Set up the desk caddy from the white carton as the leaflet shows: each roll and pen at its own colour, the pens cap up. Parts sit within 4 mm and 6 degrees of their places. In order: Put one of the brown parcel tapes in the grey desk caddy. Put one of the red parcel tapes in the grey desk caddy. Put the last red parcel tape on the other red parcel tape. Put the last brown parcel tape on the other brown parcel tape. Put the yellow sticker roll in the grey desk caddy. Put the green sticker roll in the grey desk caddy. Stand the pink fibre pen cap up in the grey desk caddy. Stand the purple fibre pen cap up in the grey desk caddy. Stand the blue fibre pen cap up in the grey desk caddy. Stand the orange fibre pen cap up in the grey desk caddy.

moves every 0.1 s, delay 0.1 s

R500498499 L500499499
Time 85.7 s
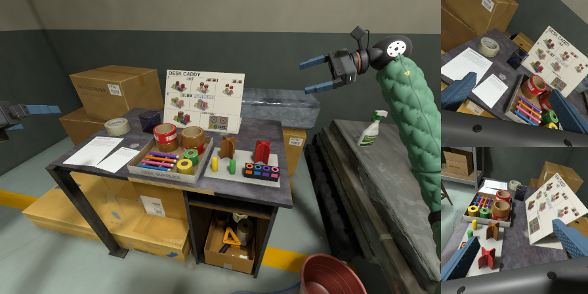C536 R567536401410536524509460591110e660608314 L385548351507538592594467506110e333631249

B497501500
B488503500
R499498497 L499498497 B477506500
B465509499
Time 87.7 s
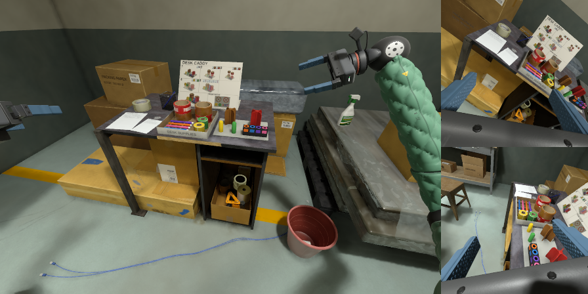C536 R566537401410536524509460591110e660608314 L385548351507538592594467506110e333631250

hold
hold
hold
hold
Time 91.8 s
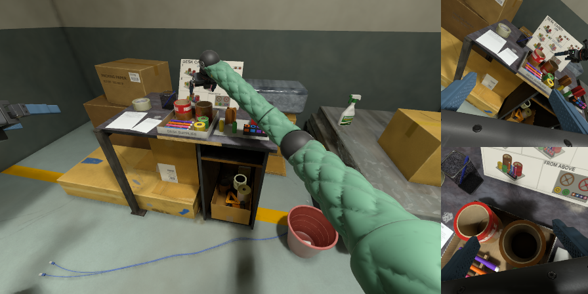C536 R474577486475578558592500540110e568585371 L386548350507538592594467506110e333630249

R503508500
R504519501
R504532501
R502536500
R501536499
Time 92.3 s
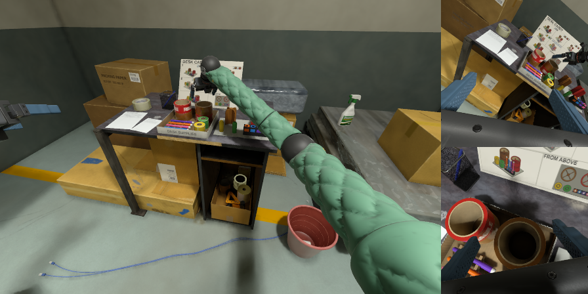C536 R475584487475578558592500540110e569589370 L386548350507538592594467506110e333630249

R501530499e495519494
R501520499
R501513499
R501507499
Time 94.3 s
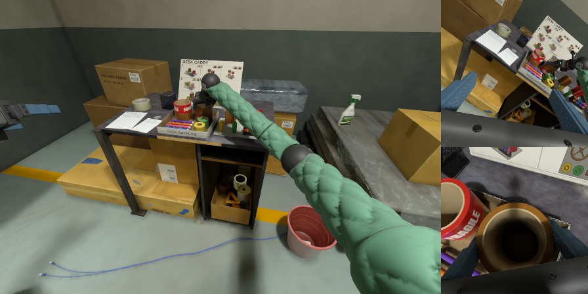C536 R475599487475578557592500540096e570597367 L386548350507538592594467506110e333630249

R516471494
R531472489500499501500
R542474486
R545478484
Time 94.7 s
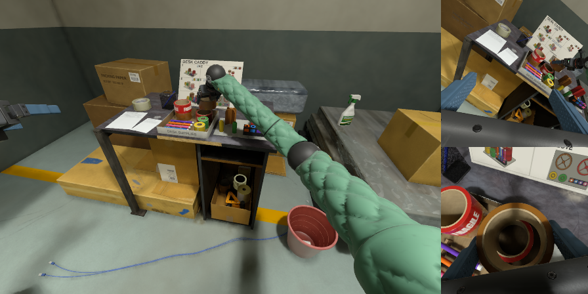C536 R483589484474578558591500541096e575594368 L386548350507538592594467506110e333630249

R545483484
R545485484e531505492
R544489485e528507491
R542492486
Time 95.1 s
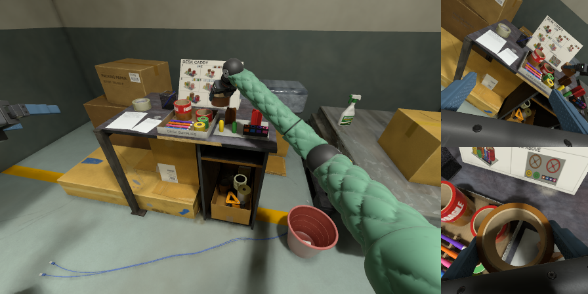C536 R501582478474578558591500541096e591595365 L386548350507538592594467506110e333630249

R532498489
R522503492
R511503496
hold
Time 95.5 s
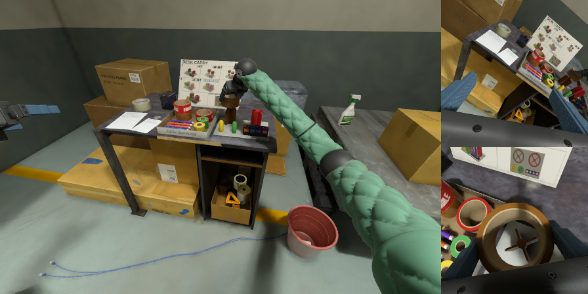C536 R512583475474578557591500541096e601598361 L386548350507538592594467506110e333630249

hold
hold
R501508498500499499500
R501517498
R501525499
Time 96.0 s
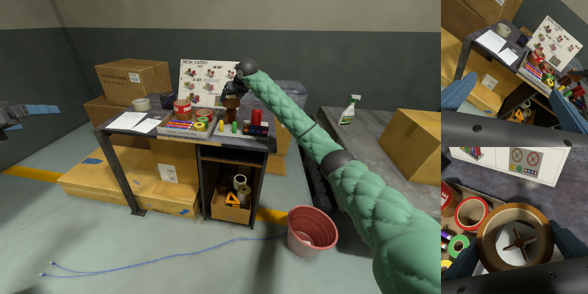C536 R512584475474578557591500541096e602598360 L386548350507538592594467506110e333630249

R501527499
R502530499
R502533499
R501533499
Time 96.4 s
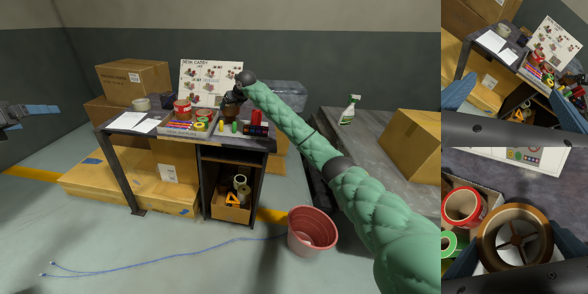C536 R512595474474578557591499542096e604604357 L386548350507538592594467506110e333630249

R501531499
R501522499
R501514499
R501506499
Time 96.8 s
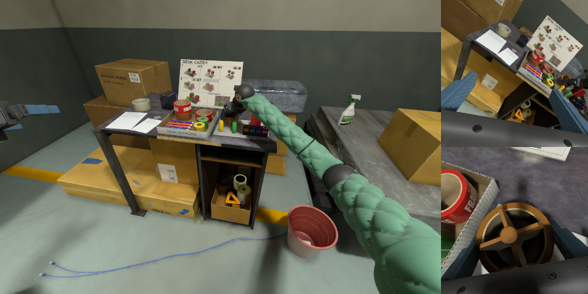C536 R513608474474578557591499542096e605609354 L386548350507538592594467506110e333630249

hold
hold
R501499499500500500514
hold
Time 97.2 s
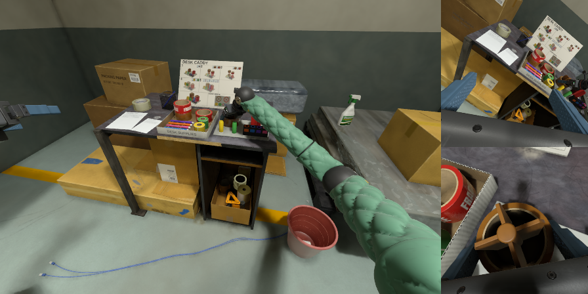C536 R513610474474578557591500542096e605610354 L386548350507538592594467506110e333630249

hold
hold
R501491499
R501479499
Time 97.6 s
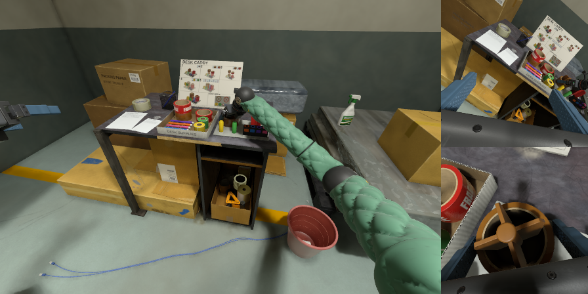C536 R513610474474578557591499542110e605610354 L386548350507538592594467506110e333630249

R501463499e491488509
R501451499
R490449502
R474458507500499500500
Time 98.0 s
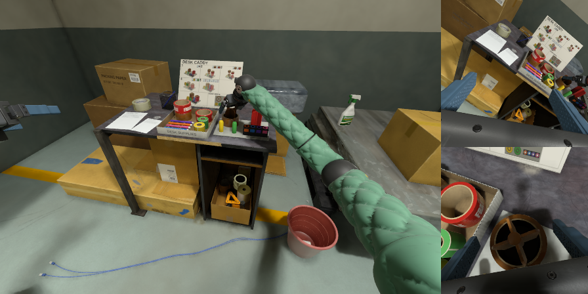C536 R512595475474578557591499542110e604605357 L386548350507538592594467506110e333630249

R458472511500498500500
R450480514500498500500
R447487514
R446490513501499501500
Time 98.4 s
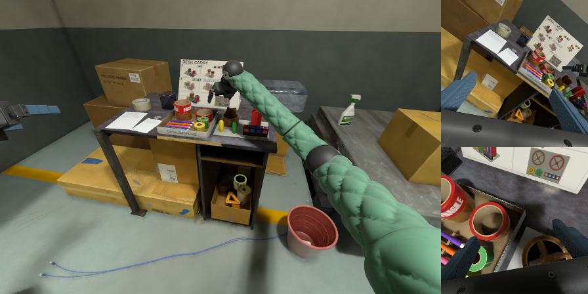C536 R495585479473578556590499544110e591596364 L386548350507538592594467506110e333630249

R446492513501498501500
R446494514e443486510
R444496515500498500500
R444498514
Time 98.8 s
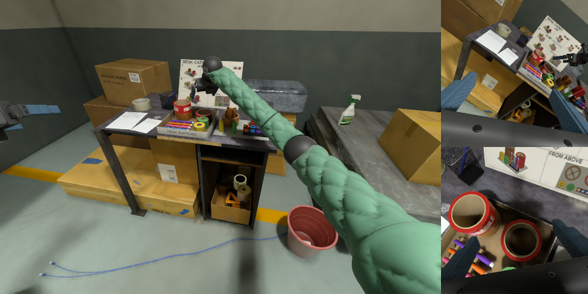C536 R473582485471578555589500546110e571589369 L386548350507538592594467506110e333630249

R446500514501499500500
R448503513501499500500
R458507511501499500500
R471509507501499501500
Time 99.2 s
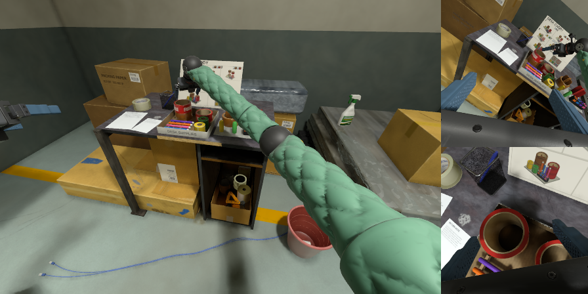C536 R450584491471578555588500548110e549581371 L386548350507538592594467506110e333630249

R486508504
R495504501
hold
hold
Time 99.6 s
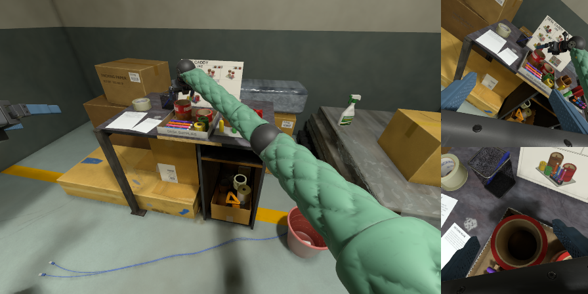C536 R444587493470578555588500548110e541579371 L386548350507538592594467506110e334630249

hold
R502507499
R502517499
R502524499
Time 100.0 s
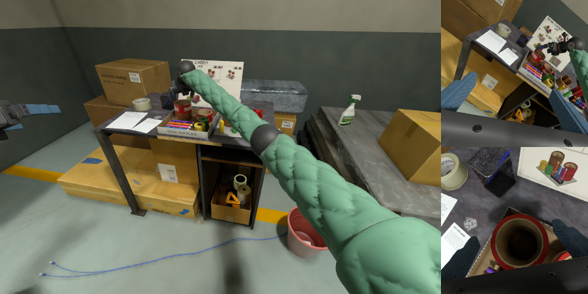C536 R444589493470578555588500548110e541579371 L386548350507538592594467506110e334630249

R501524499e491513496
R501519499e490511496
R501513499
R502505499
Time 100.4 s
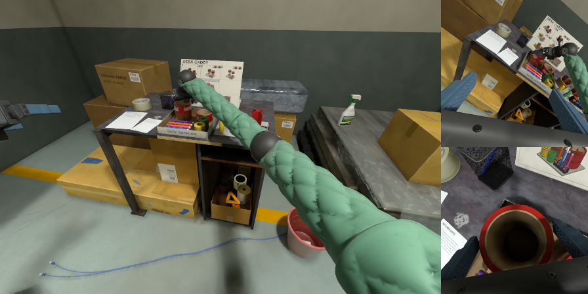C536 R444598493470578555588500548110e542585369 L386548350507538592594467506110e334630249

hold
R501498499
R501498499500500500476
hold
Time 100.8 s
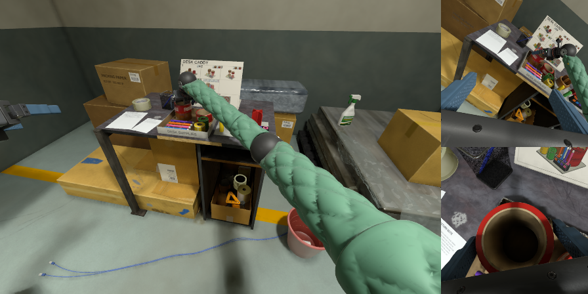C536 R444600493470578555588500548110e542586369 L386548350507538592594467506110e333630249

R501498499
hold
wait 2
R503487498
R507475497
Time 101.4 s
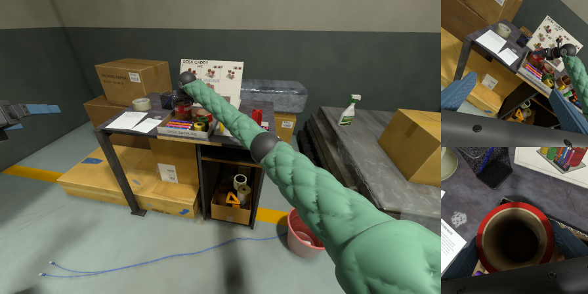C536 R444600493470578555588500548096e542586369 L386548350507538592594467506110e334630249

R524469493501502500500
R541475489500503500500
R553481487500503500500
R554485487500503500500e539513498
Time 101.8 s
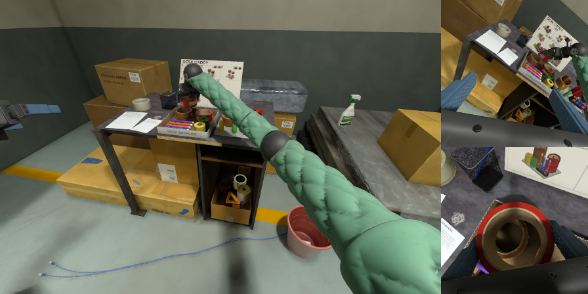C536 R456589490472578556589500546096e551585370 L386548350507538592594467506110e334630249

R555488486500504500500
R554489486499504500500
R556490486499504500500
R556491486500504500500
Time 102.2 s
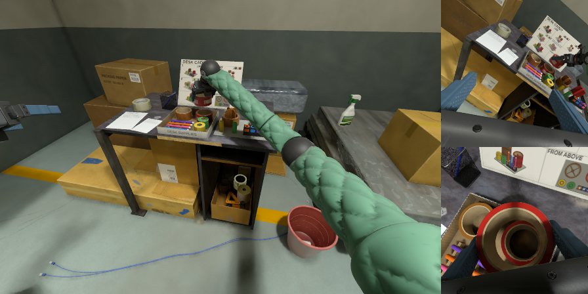C536 R477585485475578558591499541096e570591369 L386548350507538592594467506110e333630249

R557492485500504500500
R556493485500504500500e537511490
R556493486500504500500
R555495486499504500500
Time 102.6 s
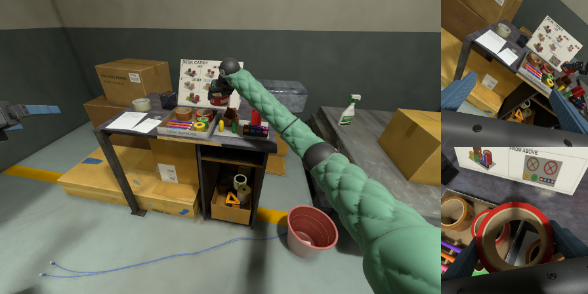C536 R499582479478577559593499536096e588594365 L386548350507538592594467506110e333630249

R557494486499504500500
R557496485500504500500
R556497486500504500500
R556498486500504500500
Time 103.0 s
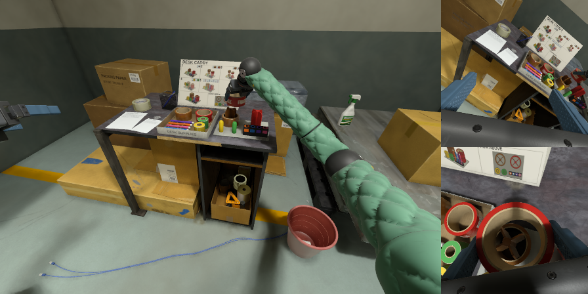C536 R522581474481577561595499530096e606597360 L386548350507538592594467506110e333630249

R555500486500504500500e533508482
R551502487500503500500
R539506490499502500500
R526507493
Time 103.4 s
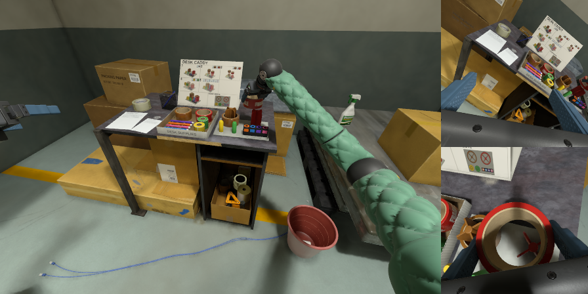C536 R542581469484577561597499526096e621599352 L386548350507538592594467506110e333630249

R512505496500501500500
hold
hold
R500498499
R501500499
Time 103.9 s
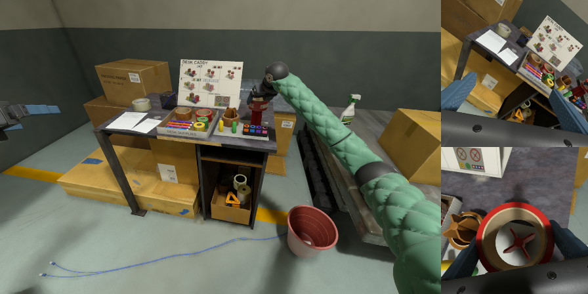C536 R547584468485578561597499524096e626600348 L386548350507538592594467506110e333630249

R501507499
R501515499
R501522499
R501526499
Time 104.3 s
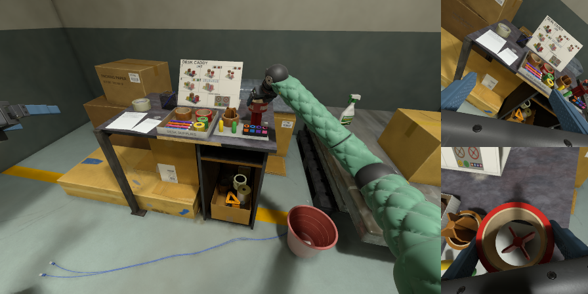C536 R547587468485578561597499524096e626602348 L386548350507538592594467506110e333630249

R500530499
R500533499
R501534498
R501529499
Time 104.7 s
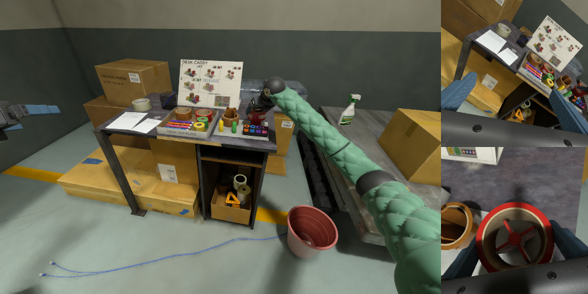C536 R547600468485578561597499525096e628607344 L386548350507538592594467506110e333630249

R501521499
R501513499
R501506499
hold
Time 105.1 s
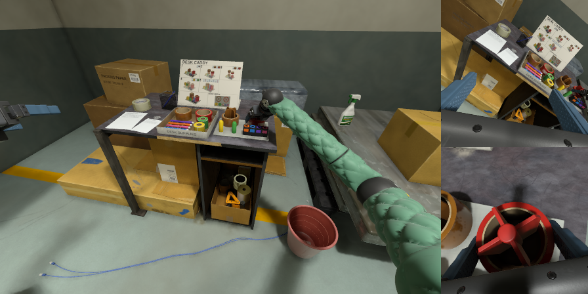C536 R547610468485578561597499525096e628611341 L386548350507538592594467506110e333630249

hold
R500498499500500500513
hold
hold
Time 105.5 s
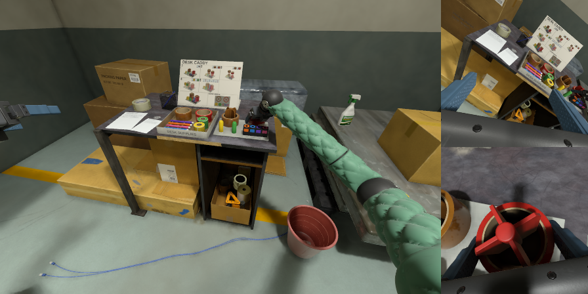C536 R547610468485578561597500525098e628611341 L386548350507538592594467506110e333630249

hold
R501493499
R501481499
R501466499500499500500
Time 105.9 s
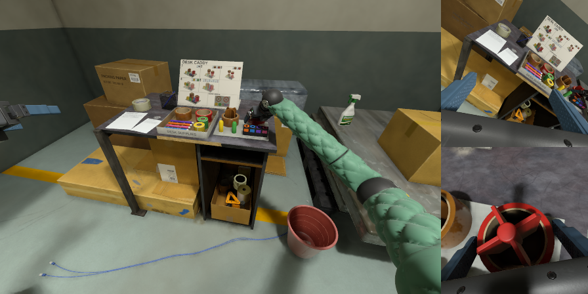C536 R547609468485578561597499525109e628611342 L386548350507538592594467506110e333630249

R500454499
R494449501500498500500e486482518
R482453504500496500500
R467467508500495500500
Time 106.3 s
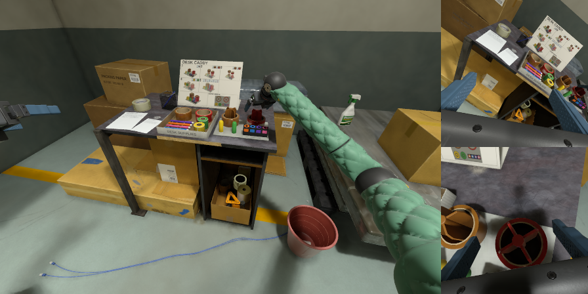C536 R545591468484578561596500527109e627604346 L386548350507538592594467506110e333630249

R456479511500495500500
R449491513499496500500
R447496514500496500500
R446501513500495500500
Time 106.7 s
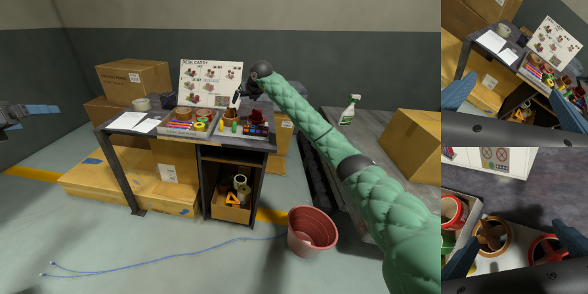C536 R527584473480578559594500533109e614599355 L386548350507538592594467506110e333630249

R448504512501495500500
R447506513500495500500
R449508513500495501500e453500514
R449510513500495501500
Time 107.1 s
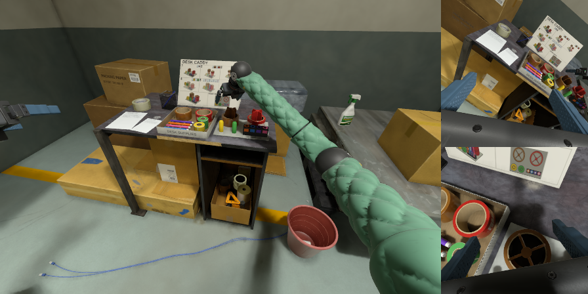C536 R505586479476579557592499540109e598597362 L386548350507538592594467506110e333630249

R450513512500495500500
R451513512501496500500
R454515511501496500500
R463517509500496500500
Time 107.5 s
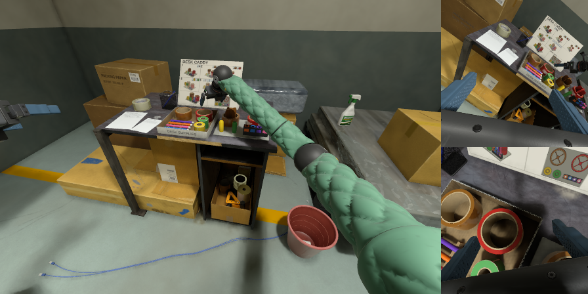C536 R485592484472579555589500546109e581595366 L386548350507538592594467506110e333630249

R474516506
R487512503
R496504500501500501500
hold
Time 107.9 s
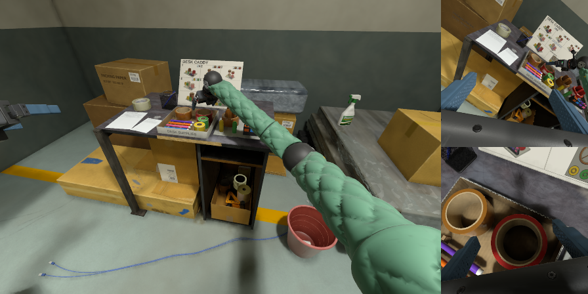C536 R475598487471579554588500548109e571595368 L386548350507538592594467506110e333630249

R502498499
hold
R501504499
R501513500
R502521500
